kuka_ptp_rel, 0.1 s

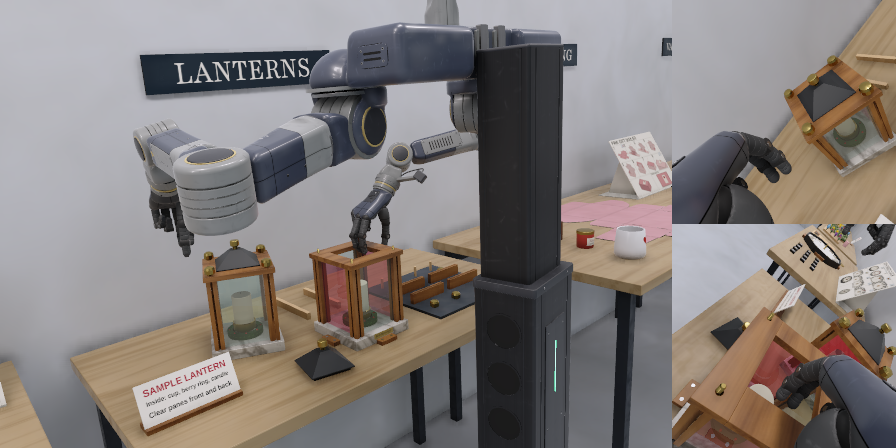R joints 72 74 -110 116 93 -49 -44, 340 -137 209, 1 3 -100, 16 99 3, 57, tips 15 11 125, 23 83 126, 7 82 125, -10 40 64, -22 39 57. L joints 94 81 -84 109 96 -63 -19, 412 340 326, 0 -1 -100, -85 52 0, 62, tips 15 -8 125, 24 -85 125, 6 -85 126, -10 -40 66, -21 -39 60. Torso joints 694. Base. Camera -525 884 591, 68 -70 -23, -73 -68 -8

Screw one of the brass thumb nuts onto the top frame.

R: PTP_REL {A1 0.02, A2 0.06, A3 0.07, A4 0.10, A5 0.01, A6 -0.04, A7 0.10}
R: GRIP(55.8)
R: SET_ring({ring_x 0.0, ring_y 0.0, ring_z 1.6})
L: GRIP(62.2)
